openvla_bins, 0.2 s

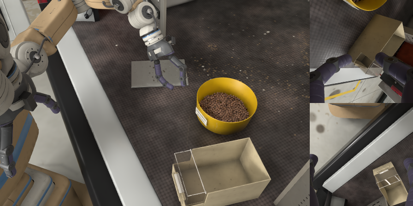R -229 64 550, 0 64 77, 33 -73 60, 126, tips 0 -74 146, 0 74 147. L 67 -60 922, 45 86 25, 70 -16 -70, 35, tips 0 29 145, 0 -22 145. Camera 888, -1 -64 -77

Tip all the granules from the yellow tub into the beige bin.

128 128 128 128 128 128 255 128 128 128 128 128 128 148 135 136 95 107 114 95 128 128 128 128 128 128
